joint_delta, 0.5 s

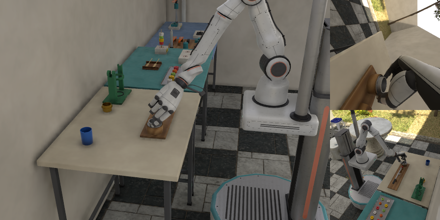R joints -13 17 133 -53 -37 -10, 576 218 67, 63 0 -78, 1 100 1, 32, tips 21 30 176, 22 103 178, 9 62 104, -14 57 93, -30 56 84. Torso joints 505. Camera 217 1663 875, 19 -87 -45, -98 -20 -1

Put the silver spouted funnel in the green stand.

R499429495373541627484t502511498i501489498m500500491r500501492l501502493
